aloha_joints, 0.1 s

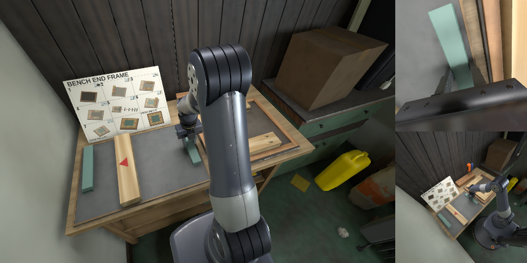R joints 1 38 95 0 47 -1, 487 -8 43, 0 0 -100, -1 -100 0, 38. Torso joints 507. Base. Head -20 49. Camera 15 126 680, 62 -23 -75, -35 -94 0
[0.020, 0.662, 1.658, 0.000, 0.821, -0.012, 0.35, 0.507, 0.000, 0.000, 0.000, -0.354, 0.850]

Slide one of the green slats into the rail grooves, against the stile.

[0.022, 0.647, 1.655, 0.000, 0.839, -0.013, 0.00, 0.507, 0.000, 0.000, 0.000, -0.352, 0.848]
